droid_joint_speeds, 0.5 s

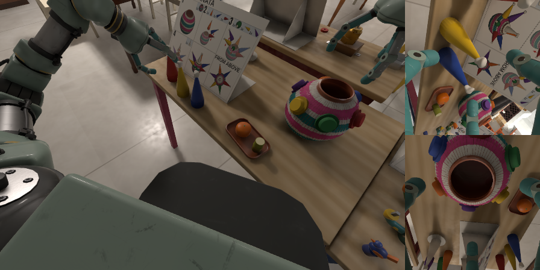R joints 119 29 -106 71 -104 113 57, 586 -201 269, 7 2 -100, -60 80 -2, 124, tips 0 -70 147, 60 35 146, -61 35 147. L joints 57 62 -32 107 -126 100 25, 542 330 183, 48 -38 -79, 85 41 32, 91, tips 0 54 147, 46 -27 147, -46 -27 147. Torso joints 248. Base. Head 20 56. Camera 93 26 511, 52 19 -83, 34 -94 0

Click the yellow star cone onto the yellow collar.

[-0.08, -0.03, -0.01, -0.06, 0.00, 0.01, 0.16, 0.13, 0.000, 0.000, 0.000, 0.000, 0.000, 0.000, 0.000, 0.000, 0.000, 0.00, 0.00, -0.01, 0.00, 0.00, -0.01, 0.00, 0.36, 0.000, 0.000, 0.000, 0.000, 0.000, 0.000, 0.000, 0.000, 0.000, 0.000, 0.000, 0.000, 0.000, 0.00, 0.00]
